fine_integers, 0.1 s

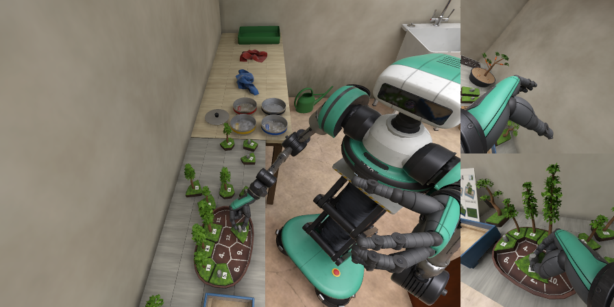R 544 -173 114, 39 52 -77, 80 -60 0, 5, tips 15 32 124, 16 60 125, 7 45 63, -10 43 56, -22 41 51. L 524 130 681, 61 -79 -2, -79 -60 -13, 96, tips 15 12 123, 21 -106 124, 4 -106 125, -13 -107 122, -28 -104 102. Base. Camera 763 171 1001, -34 -58 -74, -83 56 -5
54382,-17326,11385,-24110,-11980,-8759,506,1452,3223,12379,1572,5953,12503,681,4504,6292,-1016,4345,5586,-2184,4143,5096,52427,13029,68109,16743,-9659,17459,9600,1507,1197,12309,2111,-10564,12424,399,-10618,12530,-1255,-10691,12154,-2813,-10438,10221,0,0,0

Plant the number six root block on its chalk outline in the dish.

58007,-13396,10747,-25061,-10597,-9106,0,1752,4323,12079,1751,4835,12134,677,4510,6291,-1028,4373,5561,-2143,4143,5099,52392,13049,68122,16726,-9666,17459,9600,1504,1196,12310,2112,-10562,12425,399,-10616,12531,-1257,-10692,12153,-2814,-10436,10223,3,14,2
